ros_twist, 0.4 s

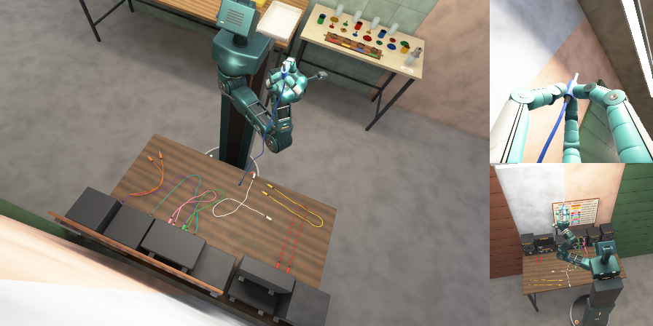R 386 246 950, 62 -14 77, -38 -91 15, 8, tips 0 -16 152, 9 5 151, -9 5 151. Base. Camera 870 305 1374, -47 -10 -88, -39 91 11

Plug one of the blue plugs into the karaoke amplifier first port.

twist: {linear: {x: 0.000, y: 0.000, z: 0.000}, angular: {x: 0.00, y: 0.00, z: 0.00}}
gripper: {position: 0.000}
thumb: {thumb_x: 0.000, thumb_y: 0.000, thumb_z: 0.000}
index: {index_x: 0.000, index_y: 0.000, index_z: 0.000}
middle: {middle_x: 0.000, middle_y: 0.000, middle_z: 0.000}
cmd_vel: {linear: {x: 0.000, y: 0.000}, angular: {z: 0.000}}
